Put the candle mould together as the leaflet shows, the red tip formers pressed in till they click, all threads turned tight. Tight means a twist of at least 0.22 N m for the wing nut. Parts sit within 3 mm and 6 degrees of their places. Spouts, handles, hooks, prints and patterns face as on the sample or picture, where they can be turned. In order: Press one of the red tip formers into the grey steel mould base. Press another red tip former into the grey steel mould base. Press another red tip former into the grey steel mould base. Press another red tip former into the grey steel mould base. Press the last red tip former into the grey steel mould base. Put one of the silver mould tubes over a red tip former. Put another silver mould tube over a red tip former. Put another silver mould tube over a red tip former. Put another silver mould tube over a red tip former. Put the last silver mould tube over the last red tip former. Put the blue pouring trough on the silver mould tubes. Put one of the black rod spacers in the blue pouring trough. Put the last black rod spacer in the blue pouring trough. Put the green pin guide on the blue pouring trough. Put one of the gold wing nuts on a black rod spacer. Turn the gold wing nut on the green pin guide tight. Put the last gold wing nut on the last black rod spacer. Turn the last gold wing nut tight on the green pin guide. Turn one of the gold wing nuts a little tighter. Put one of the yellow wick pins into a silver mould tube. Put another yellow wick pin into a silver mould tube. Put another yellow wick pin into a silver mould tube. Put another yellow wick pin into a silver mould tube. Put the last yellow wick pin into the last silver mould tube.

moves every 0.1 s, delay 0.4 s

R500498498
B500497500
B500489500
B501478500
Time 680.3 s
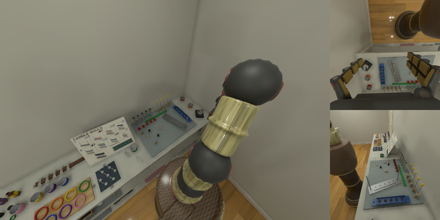C550 R596667375500600500420500440132e550540300

B501468500
B501459499
B501453499
B502449499
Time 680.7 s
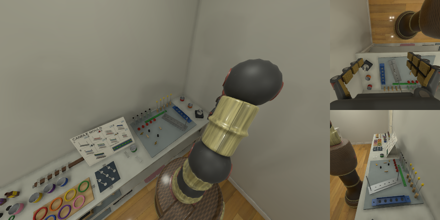C550 R597666375500600500420501440132e551540301

B502448500
B501450500
B501455499
B501462499
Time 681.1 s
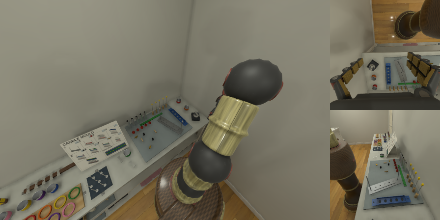C550 R597667375500600500420500440132e548541299

B501471499
B500482500
B500492500
hold
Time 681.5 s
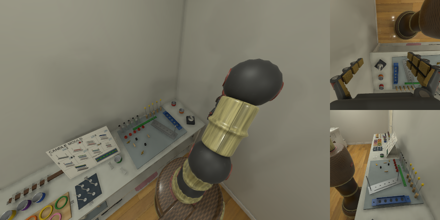C550 R596667374500600500420500440132e547540298

hold
hold
hold
hold
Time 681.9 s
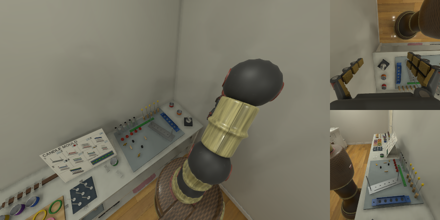C550 R595667374500600500420500440132e548540299

hold
hold
hold
R495500498500500500460
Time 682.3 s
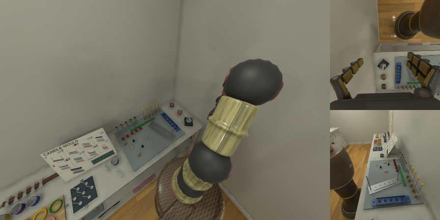C550 R596667375500600500420500440132e550540301

R490502500500500500460
R481506502500500500460
R472508504
R461512505500501500460
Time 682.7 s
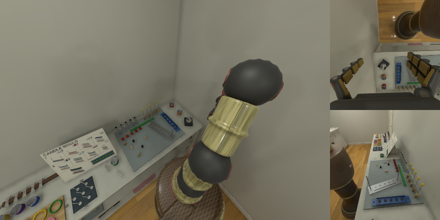C550 R596667375500600500420500440132e550540300

R454514506501501500460
R449516506500501500460
R448516507500501501460
R447517507501501501460
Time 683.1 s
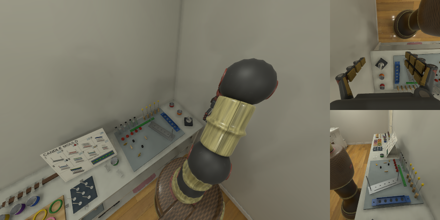C550 R587670377500600500420500440118e547540301

R448518507501501501460
R447518507501501501460
R447517507500500501460
R447517507500500501500
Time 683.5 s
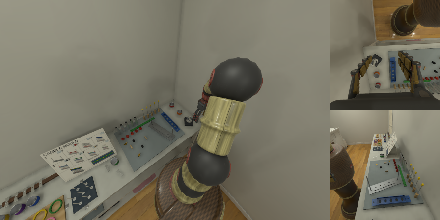C550 R567678380501600499419500442082e542541304

R447517508
R447517508501501501500
R448517507
R448517508501501501500
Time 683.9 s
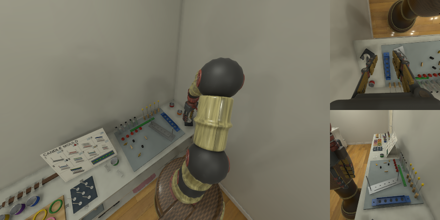C550 R545685384501600499418501442045e535543308

R447518507
R447518508500501501500
R447517508
R448517508501501502500
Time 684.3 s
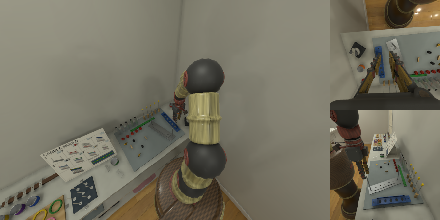C550 R523693387501600500418501443028e528547315

R448517508501501502500
R448518508501501501500
R447519508
R448519508501501501500
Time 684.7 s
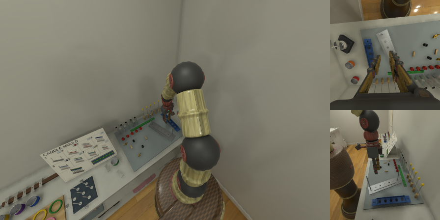C550 R502701391501600499417501444028e518552323

R448519509
R449520509500501501500
R449522508500501501500
R450523508
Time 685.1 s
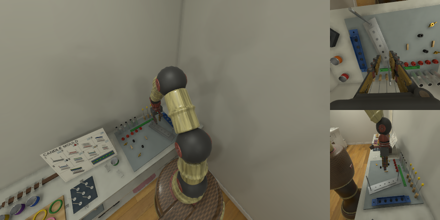C550 R480709394501600500416501446028e506560329

R452524508501501501500
R454526508
R457527508
R466527506
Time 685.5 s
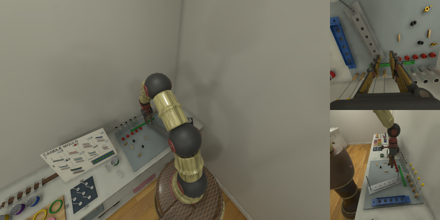C550 R459719398501600500415501447028e494570335

R476524504
R488518503501501501500
R496511502
R500504500
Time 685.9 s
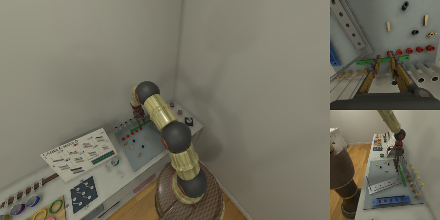C550 R440730401501600500415501448028e482582340

R502501499500500501500
hold
hold
hold
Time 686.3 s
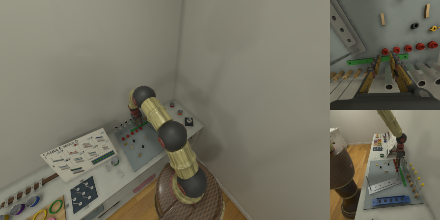C550 R436737402501600500414501448028e477590342

hold
R501498500
R502497500
R502496500
hold
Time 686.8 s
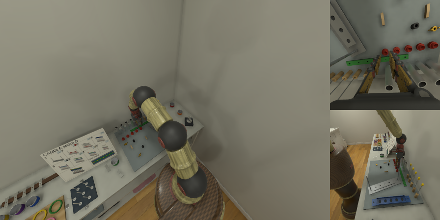C550 R435738402500600500414501448028e477591343

hold
hold
hold
hold
hold
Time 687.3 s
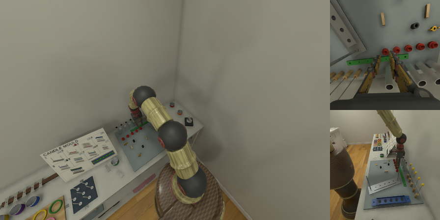C550 R436737402500600500414501448028e477590343

R502502499
R501507499
R501514499
R500519499
R501522499
R501521499
R501515500
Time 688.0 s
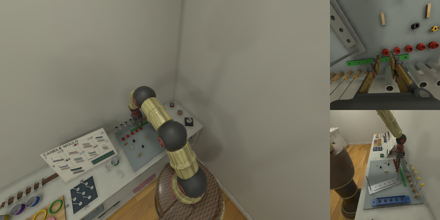C550 R436739402500600500414501448028e476592343

R501509499
R501503499
hold
hold
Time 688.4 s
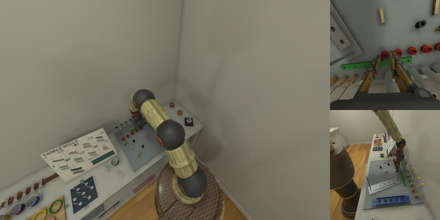C550 R435748402501600500414501448028e475598345

hold
R501499500500500500483
hold
hold
